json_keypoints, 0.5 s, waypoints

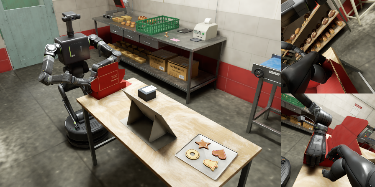R 511 -146 938, -20 28 -94, 22 95 23, 39, tips 15 20 124, 21 74 125, 4 74 125, -13 75 122, -28 77 109. L 456 -93 857, 15 0 -99, -3 100 0, 3, tips 15 -38 122, 21 -57 125, 4 -57 124, -12 -56 120, -27 -56 110. Base. Camera 2184 -841 1879, -69 52 -50, 62 78 -4
{"right": {"points": [535.3, -178.7, 1051.1, 504.8, -173.6, 931.4, 517.8, -117.7, 945.1], "thumb": [14.7, 20.0, 123.9], "index": [20.8, 73.9, 125.1], "middle": [4.0, 74.3, 125.2], "ring": [-12.5, 75.0, 121.7], "little": [-27.8, 77.0, 109.2]}, "left": {"points": [438.4, -92.5, 975.7, 455.5, -80.8, 856.9, 456.2, -104.3, 857.0], "thumb": [14.5, -38.3, 122.3], "index": [21.4, -56.9, 124.9], "middle": [4.2, -56.5, 123.7], "ring": [-11.8, -56.4, 120.0], "little": [-27.5, -56.2, 109.7]}, "base": [0.0, 0.0, 0.000]}

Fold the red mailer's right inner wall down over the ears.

{"right": {"points": [520.3, -142.0, 1042.8, 519.4, -149.5, 919.4, 516.0, -91.2, 930.1], "thumb": [14.8, 19.7, 123.9], "index": [20.7, 74.0, 125.1], "middle": [4.1, 74.1, 124.7], "ring": [-12.6, 75.4, 121.7], "little": [-27.9, 76.8, 109.3]}, "left": {"points": [438.2, -91.8, 972.3, 455.1, -81.0, 853.6, 455.8, -101.2, 853.6], "thumb": [16.6, -61.5, 112.2], "index": [19.8, -39.0, 117.2], "middle": [4.8, -47.1, 119.5], "ring": [-11.6, -54.0, 119.1], "little": [-27.5, -55.9, 109.7]}, "base": [0.1, 0.0, 0.000]}
